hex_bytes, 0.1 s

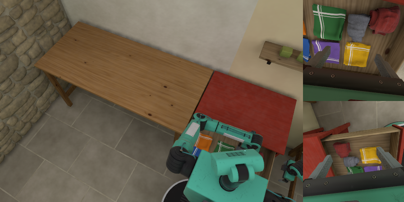R 776 1445 342, 8 99 15, -46 17 -87, 108. L 611 1550 506, 0 100 -1, 89 0 -46, 108. Base. Camera 2385, -3 85 52, 100 4 0

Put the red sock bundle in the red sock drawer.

80080080080080080004F7D47D27D180080080004E800800800
